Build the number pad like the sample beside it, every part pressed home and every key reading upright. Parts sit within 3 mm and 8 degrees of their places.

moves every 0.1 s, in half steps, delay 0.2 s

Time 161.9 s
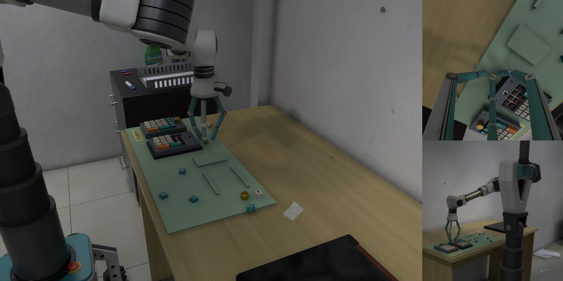C528 R493627492500600500409500458027t500480700i517510699m483509699e476522407

Rt500506500m504498500
R498498501t500506500i496498500m504498500
Ri496498500m504498500
Rt500502499i498499499m502499499
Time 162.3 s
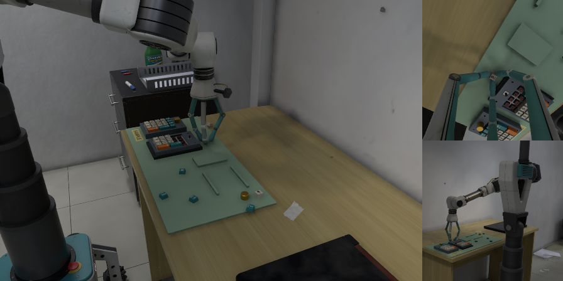C528 R493628492501600500409501458017t500486700i513507700m487508699e476523407

Rt500504498i495497498m505497498
hold
R498494501t500503499i495498498
R498474501e505482497
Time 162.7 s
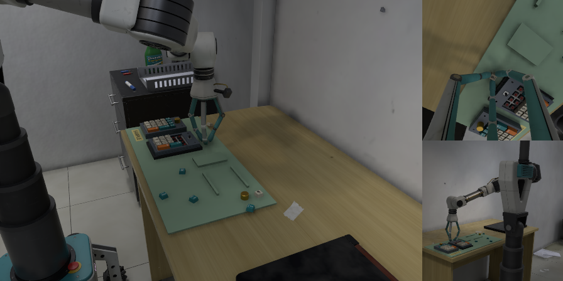C528 R493628492501600500409501458013t500489699i513506699m488507699e476523407

R496450499m505498498
R482436496497500503500
R459440492489502507500
R421458482480504511500
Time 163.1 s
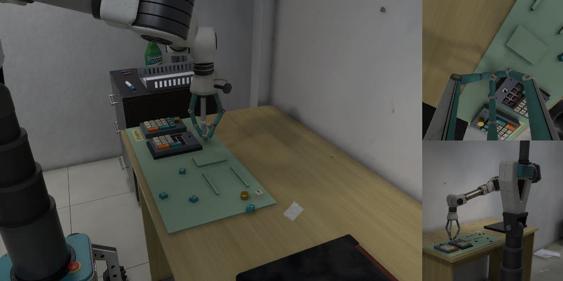C528 R493624492501600500409501458013t500489699i512506699m488507699e477520407

R390482476471506516500
R394502475473506514500e499502535
R421512482478506510500
R456516489
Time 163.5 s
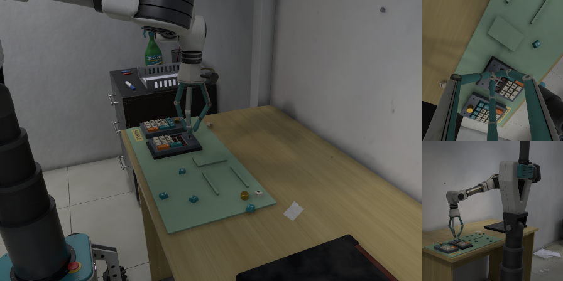C528 R479617488494599489408490461013t500489699i512507699m488507699e478517408

R481514497495502503500
R494510500
hold
R498500501
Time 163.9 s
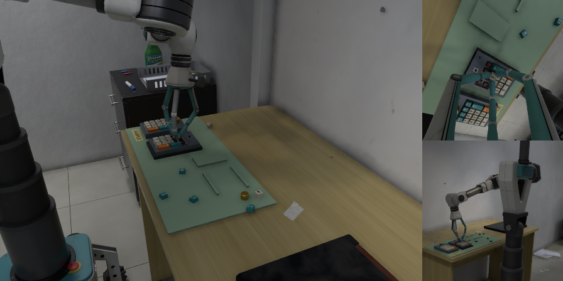C528 R471620485490598482408484464013t500489699i512507699m488507699e477518412

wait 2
R498504501498502499500
R498510501497504497500
R498512501497504497500
hold
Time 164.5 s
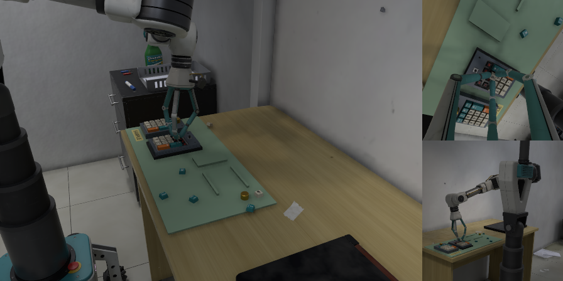C528 R471621485490598481408484464013t500489699i512507699m488507699e477518412

R500504500
hold
hold
Rt500501500i496499499m504499499
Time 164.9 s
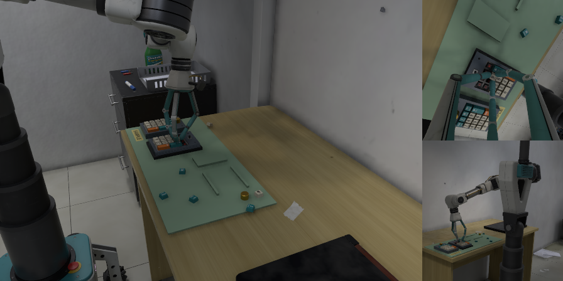C528 R471622485491598480407484466013t500489699i512507699m488507699e477519413

Ri499500500m501500500
Rt500499500i501500500m499500500
Rt500499500i501501500m499501500
Rt500498500i502501500m498501500
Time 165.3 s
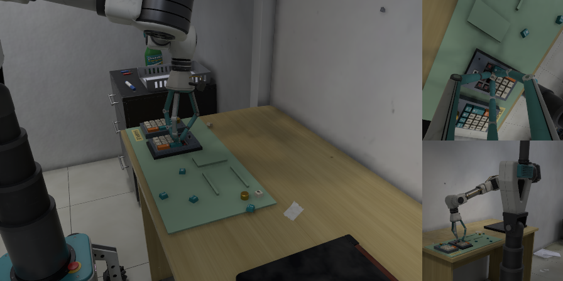C528 R472623485491598480407484466014t500489699i513507699m488507699e477519413

Rt500497500i502501500m498501500
Rt500495500i503502500m497502500
Rt500495500i501501500m499501500
hold
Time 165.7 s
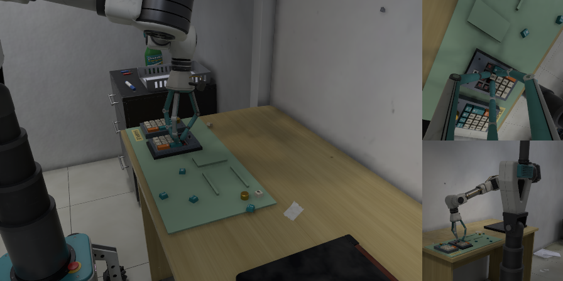C528 R472623485491598480407484466019t500487699i515508699m485508699e477519413

hold
hold
R498494501
R497488503502500499500
R494482502509500495500
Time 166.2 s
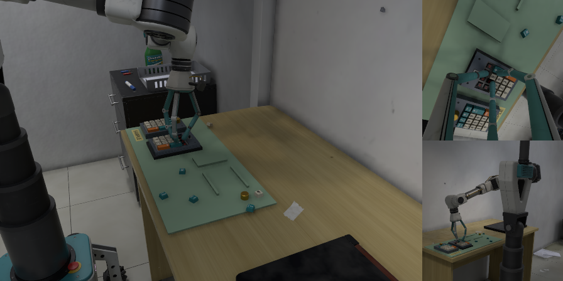C528 R472623485491598480407484466024t500482699i516509699m484509699e477519413

R490480501516500491500t500502500i498499500m502499500
R485482498524500487500t500504500i496498500m504498500
R481484497525500487500t500504500i496498500m504498500
R481490499522500490500t500504500i496498500m504498500
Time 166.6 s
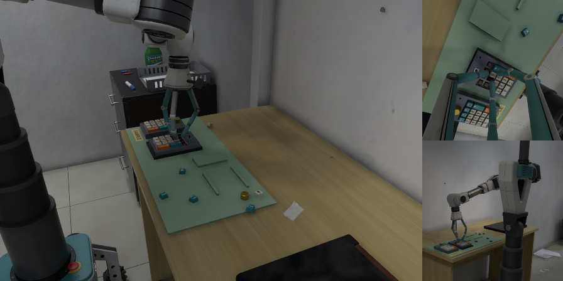C528 R471620486494599486407489465022t500483699i515508699m485508699e477518410

R485492500517500493500t500504500i496498500m504498500
Rt500504500i496498500m504498500
R496496501t500504500i496498500m504498500
Rt500504500i496498500m504498500
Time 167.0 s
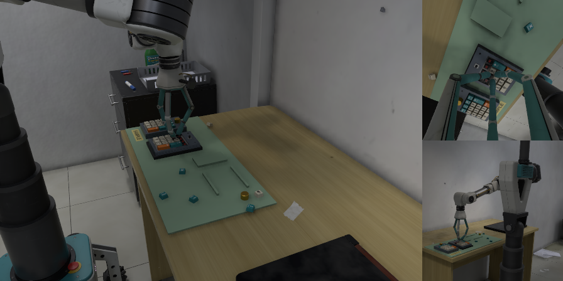C528 R469619486500600499406499465010t500489699i510506699m490506699e477519400

Rt500504500i496498500m504497500
Rt500504500i496498500m504497500
R500498500t500505500i496498500m504498500
R505504495499502498500t500505498i494496497m506497497
R511510489t500505498i493496497m507496497
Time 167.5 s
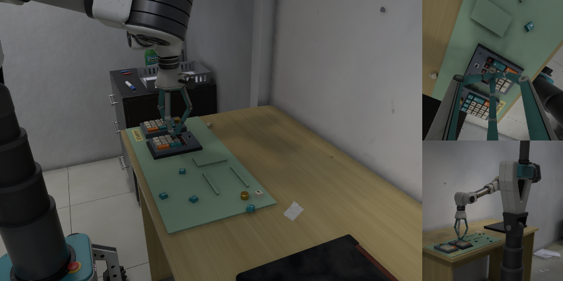C528 R469619486500600500406500465000t500493700i506503700m494503700e477519399

R510514489t500505498i493495497m507495497
R505512495
R500508500
R498506501
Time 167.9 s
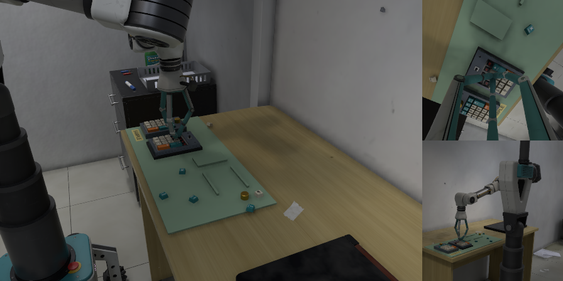C528 R471620484501600500406500466000t500495699i505503700m495503700e477519398

R496504501500506500500
R496502501500512500500
R498500501500514500500
R498500501
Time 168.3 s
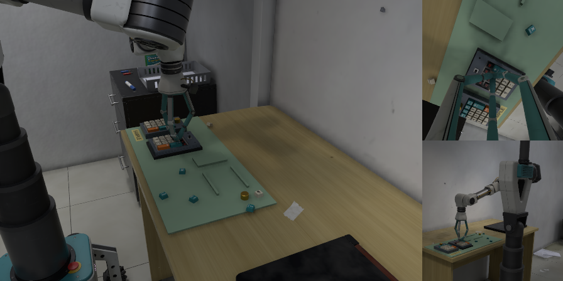C528 R471622484500600500406500466000t500494700i505503700m495503700e477520398

hold
R498502501500502500500
R498506501
R498510501
